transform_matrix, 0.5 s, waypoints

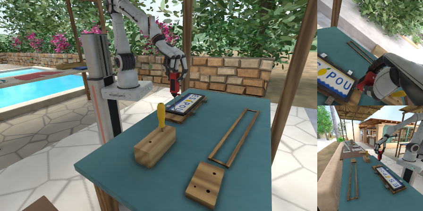R 456 -191 231, 1 0 -100, 97 -25 1, 36, tips 21 38 176, 33 95 178, 8 95 177, -14 61 79, -31 59 72. Base. Camera 638 -987 419, -30 87 -39, 95 32 -4
matrix: 0.250 0.968 0.008 0.456 0.968 -0.250 0.003 -0.191 0.005 0.007 -1.000 0.231; gripper: 0.036; thumb: 0.021 0.038 0.176; index: 0.033 0.095 0.178; middle: 0.008 0.095 0.177; ring: -0.014 0.061 0.079; little: -0.031 0.059 0.072
base: 0.000 0.000 0.000

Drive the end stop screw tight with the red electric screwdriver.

matrix: 0.250 0.968 0.008 0.457 0.968 -0.250 0.003 -0.191 0.005 0.007 -1.000 0.244; gripper: 0.021; thumb: 0.024 0.066 0.168; index: 0.031 0.080 0.174; middle: 0.008 0.081 0.172; ring: -0.014 0.062 0.079; little: -0.030 0.059 0.073
